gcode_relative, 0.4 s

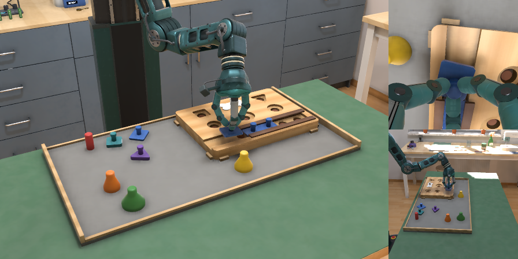R 508 161 92, 0 -1 -100, -96 28 -1, 12, tips 0 -13 151, 13 7 151, -12 7 151. Base. Camera 1495 -284 699, -82 28 -50, 33 94 -2

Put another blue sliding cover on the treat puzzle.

G91 G1 X-7.8 Y14.4 Z-8.6 A0.3 B-0.2 C6.8 S0.0
